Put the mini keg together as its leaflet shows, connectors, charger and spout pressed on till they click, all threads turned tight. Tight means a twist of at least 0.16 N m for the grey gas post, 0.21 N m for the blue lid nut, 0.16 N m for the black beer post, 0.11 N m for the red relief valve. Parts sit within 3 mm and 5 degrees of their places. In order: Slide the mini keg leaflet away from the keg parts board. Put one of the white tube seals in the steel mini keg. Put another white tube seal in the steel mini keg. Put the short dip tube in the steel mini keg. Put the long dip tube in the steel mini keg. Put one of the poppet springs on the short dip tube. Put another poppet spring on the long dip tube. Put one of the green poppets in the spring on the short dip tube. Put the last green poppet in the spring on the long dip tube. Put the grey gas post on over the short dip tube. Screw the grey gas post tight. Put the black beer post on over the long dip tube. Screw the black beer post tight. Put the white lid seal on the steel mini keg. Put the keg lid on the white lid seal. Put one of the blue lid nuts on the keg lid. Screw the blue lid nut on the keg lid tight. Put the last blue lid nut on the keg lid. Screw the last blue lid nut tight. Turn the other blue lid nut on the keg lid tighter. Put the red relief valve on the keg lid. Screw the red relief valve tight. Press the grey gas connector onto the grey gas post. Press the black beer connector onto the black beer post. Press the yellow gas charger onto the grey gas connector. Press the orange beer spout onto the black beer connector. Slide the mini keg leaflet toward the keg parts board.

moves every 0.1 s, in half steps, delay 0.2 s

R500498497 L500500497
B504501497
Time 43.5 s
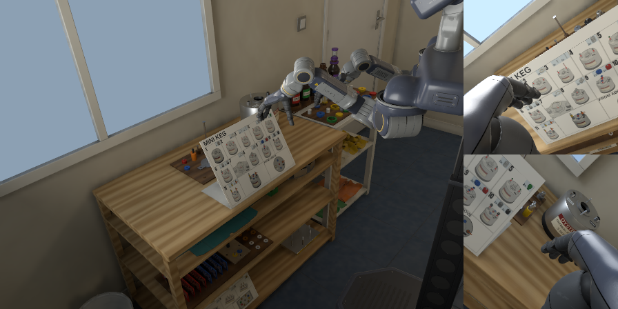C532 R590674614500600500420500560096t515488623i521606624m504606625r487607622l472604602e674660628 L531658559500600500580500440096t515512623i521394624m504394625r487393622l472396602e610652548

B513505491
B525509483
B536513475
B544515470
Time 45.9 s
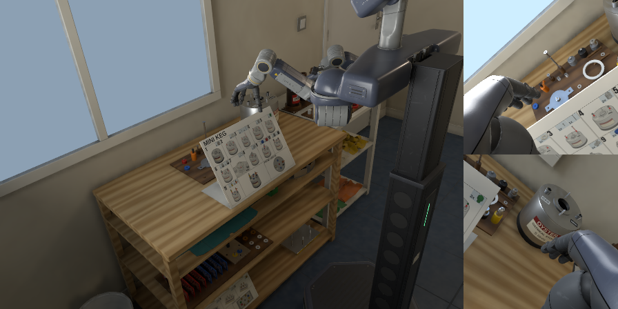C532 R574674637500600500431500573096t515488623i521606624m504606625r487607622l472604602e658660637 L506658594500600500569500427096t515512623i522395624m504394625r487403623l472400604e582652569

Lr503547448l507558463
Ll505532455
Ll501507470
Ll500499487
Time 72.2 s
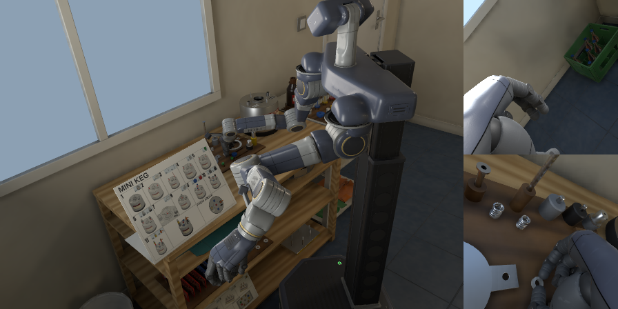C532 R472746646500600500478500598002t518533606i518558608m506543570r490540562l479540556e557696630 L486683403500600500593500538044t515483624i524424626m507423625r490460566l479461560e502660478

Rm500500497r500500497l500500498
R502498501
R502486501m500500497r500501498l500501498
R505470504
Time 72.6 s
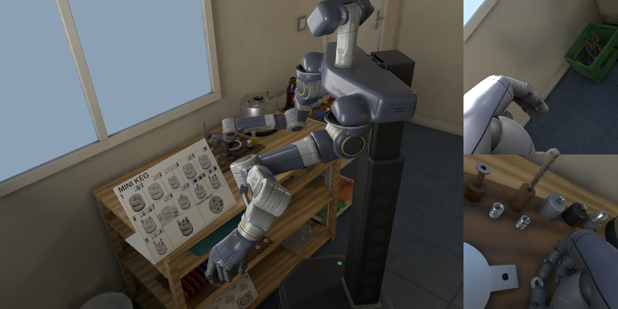C532 R472745646500600500478500598002t518533606i518558608m506543567r490540560l479540554e557696630 L486683403500600500593500538044t515483624i524424626m507423625r490460566l479461560e502660478

R514450517500498500500e509486519
R524436535500494500500m500501499r500501499l500501499e521482527
R535434553500492500500e534482527
R542438568500492500500e543480526
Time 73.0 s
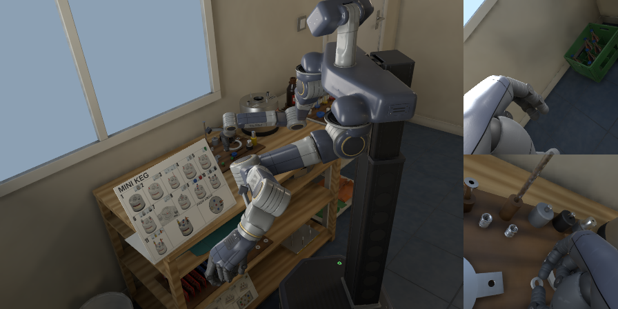C532 R475736650500600500476500597003t518533607i518558608m506544565r490541558l478541553e560694633 L486683403500600500593500537044t515483624i524424626m507423625r490460566l479461560e502660478

R545440574500490500500e546478525
R547442574500490500500e546476525
R546442572500490500500 L503500499
R546440572500490500500
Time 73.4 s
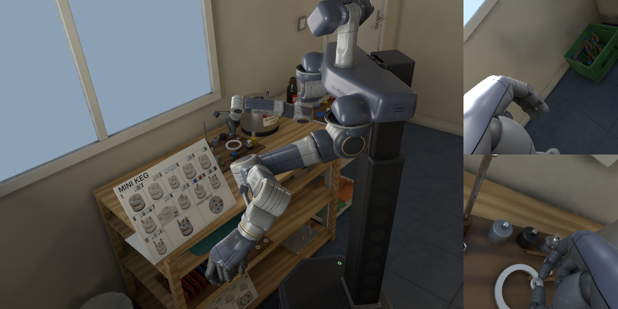C532 R484723666500600500469500595003t518533607i518558608m506544564r490541558l478542552e570689639 L486683403500600500593500538044t515483624i524424626m507423625r490460566l479461560e502660478

R546440572500490500500
R546442572500490500500e536466523
R546442572500490500500e533462524
R546440572500490500500e522474514
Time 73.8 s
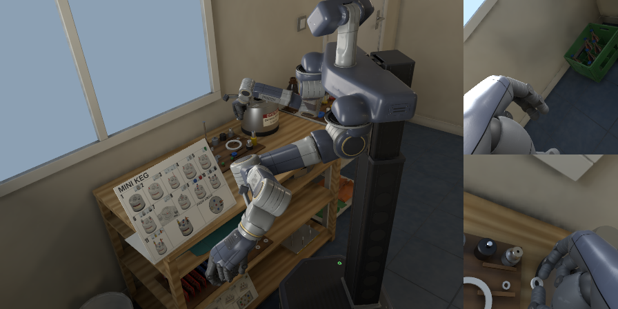C532 R495709684500600500461500592003t518533607i518558608m506544564r490541558l478542552e578683644 L486682403500600500593500538044t515483624i524424626m507423625r490460566l479461560e502660478

R546440572500492500500e503494503
R542446566500492500500e487506499
R534464551502492501500e484510497
R524484535502494501500e485512495
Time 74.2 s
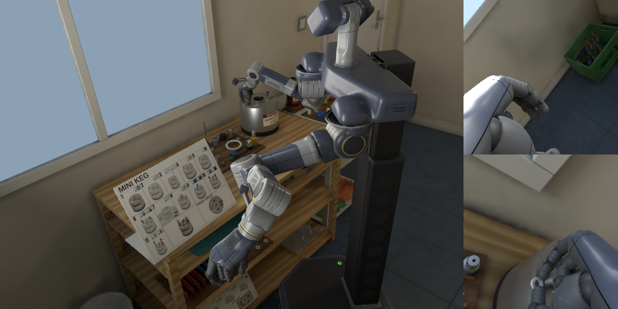C532 R503698697500600499455501589003t518533607i518558608m506544564r490541558l478542552e580680645 L486682403500600500593500538044t515483624i524424626m507423625r490460566l479461560e502660478

R514498517e486514492
R505508503500500500500e489514491
R501510498e489514491
R503506499e489512491
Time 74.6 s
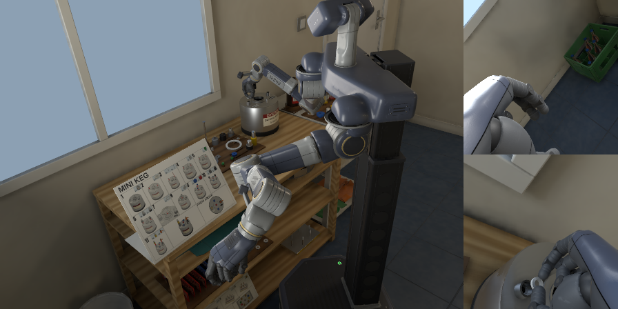C532 R506697702500600500453500588003t518533607i518558608m506544564r490541558l478542552e577683644 L486682403500600500593500538044t515483624i524424626m507423625r490460566l479461560e502660478

hold
R503500499
hold
hold
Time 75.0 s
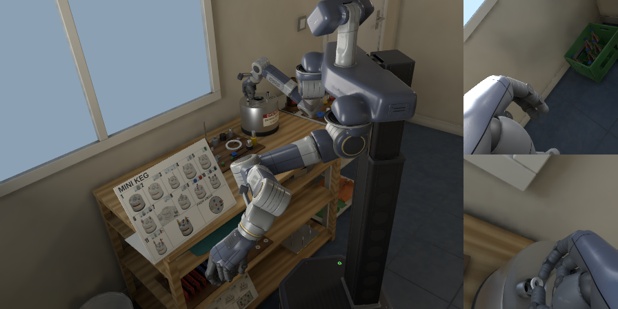C532 R506698702500600500453500588003t518533607i518558608m506544564r490541558l478542552e576685642 L486682403500600500593500538044t515483624i524424626m507423625r490460566l479461560e502660478

R501506494
R502512492e490516489
R503510495e487520485
R502508496e487514490
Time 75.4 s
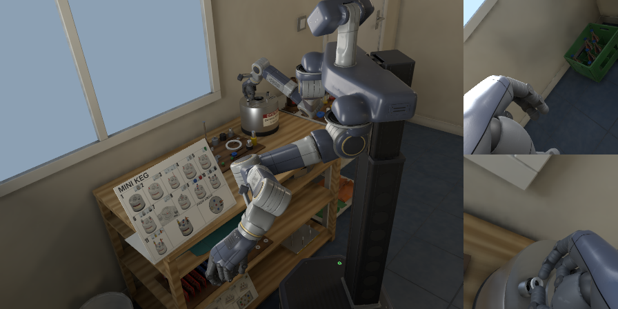C532 R506699702500600500453500588003t518533607i518558608m506544564r490541558l478542552e576686641 L486683403500600500593500538044t515483624i524424626m507423625r490460566l479461560e502660478

R503506499e489510491
R503504499e490508493
Re493506497
hold
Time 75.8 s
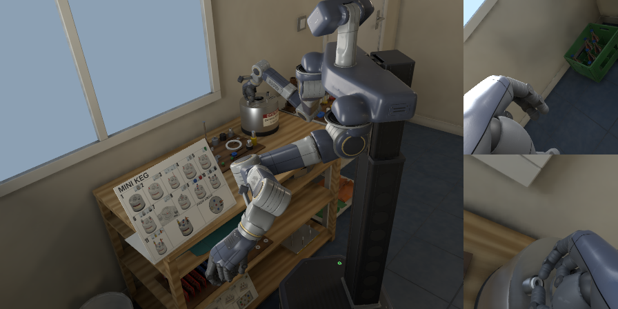C532 R506701702500600500453500588003t518533607i518558608m506544564r490541558l478542552e573689639 L486683403500600500593500538044t515483624i524424626m507423625r490460566l479461560e502660478

hold
hold
hold
Re489504495
R503498499
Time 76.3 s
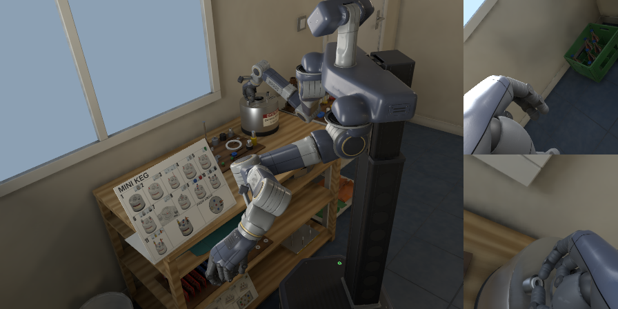C532 R506701702500600500453500588003t518533607i518558608m506544564r490541558l478542552e573689639 L486682403500600500593500538044t515483624i524424626m507423625r490460566l479461560e502660478

Re487506494
R503500499
hold
Ri501496498r500501500
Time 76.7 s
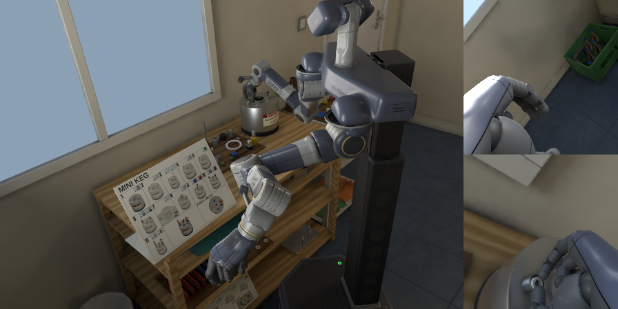C532 R506701702500600500453500588003t518533607i518558608m506544564r490541558l478542552e571691637 L486683403500600500593500538044t515483624i524424626m507423625r490460566l479461560e502660478

hold
hold
hold
R502498501t500504498
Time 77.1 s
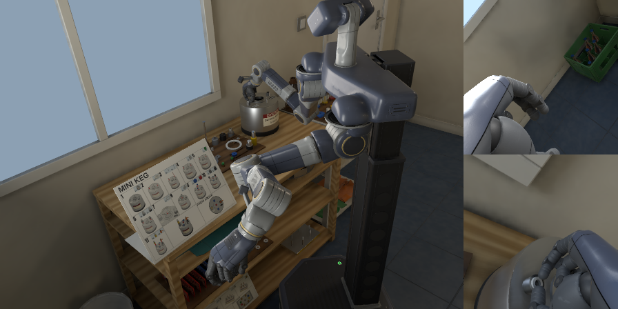C532 R506701702500600500453500588003t518533607i519558608m506544564r490542558l478542552e571691637 L486682403500600500593500538044t515483624i524424626m507423625r490460566l479461560e502660478

hold
hold
R502500501
hold
R503500499
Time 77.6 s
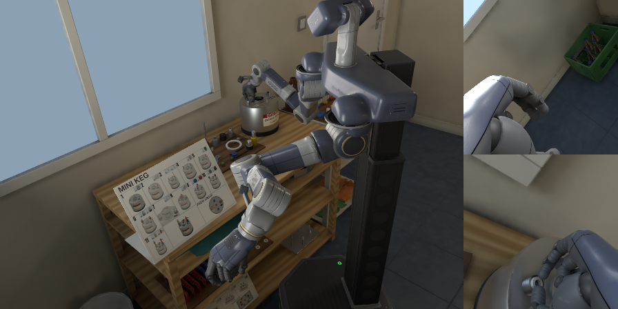C532 R506701702500600500453500588003t518533607i519558608m506544564r490542558l478542552e571690638 L486682403500600500593500538044t515483624i524424626m507423625r490460566l479461560e502660478

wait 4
R503498497
hold
R503500497
R501502498
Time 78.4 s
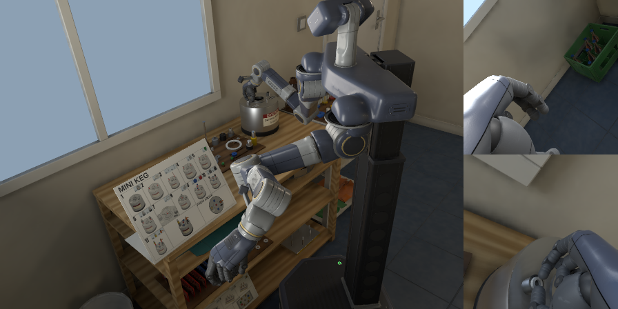C532 R506701702500600500453500588003t518533607i519558608m506544564r490542558l478542552e571691637 L486682403500600500593500538044t515483624i524424626m507423625r490460566l479461560e502660478

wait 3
R501500498
R501498498
hold
R501498498
R501500498
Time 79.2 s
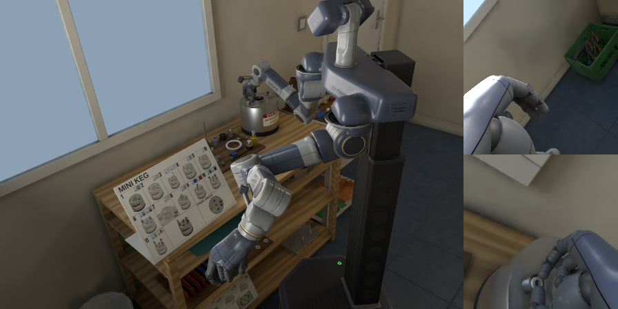C532 R506701702500600500453500588003t518533607i519558608m506544564r490542558l478542552e571691637 L486683403500600500593500538044t515483624i524424626m507423625r490460566l479461560e502660478

hold
hold
hold
R501498498
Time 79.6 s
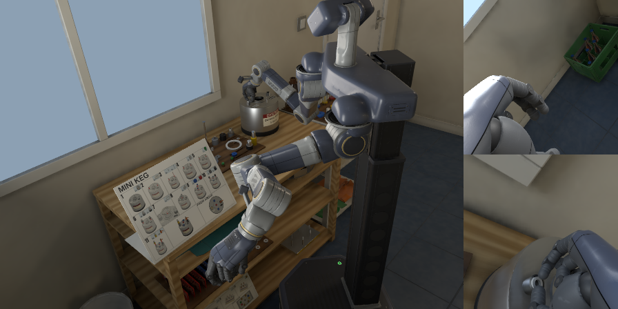C532 R506701702500600500453500588003t518533607i519558608m506544564r490542558l478542552e571691637 L486682403500600500593500538044t515483624i524424626m507423625r490460566l479461560e502660478

hold
R503498499
R503500499
hold
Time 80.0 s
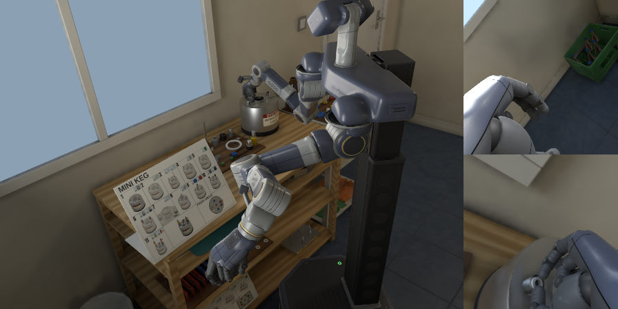C532 R506701702500600500453500588003t518533607i519558608m506544564r490542558l478542552e571691638 L486682403500600500593500538044t515483624i524424626m507423625r490460566l479461560e502660478

hold
hold
R503498499
hold
R504498502
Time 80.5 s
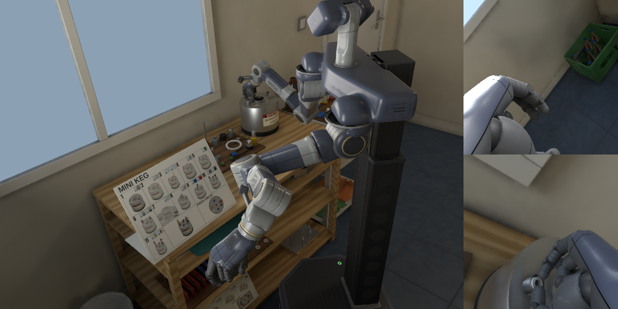C532 R506701702500600500453500588003t518533607i519558608m506544564r490542558l478542552e571691637 L486682403500600500593500538044t515483624i524424626m507423625r490460566l479461560e502660478

R504500502
hold
hold
hold
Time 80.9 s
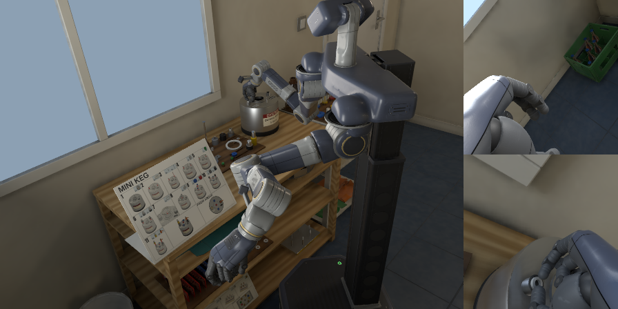C532 R506701702500600500453500588003t518533607i519558608m506544564r490542558l478542552e571691637 L486683403500600500593500538044t515483624i524424626m507423625r490460566l479461560e502660478

R501498498
Rt501504497i500497499
hold
R502500496
hold
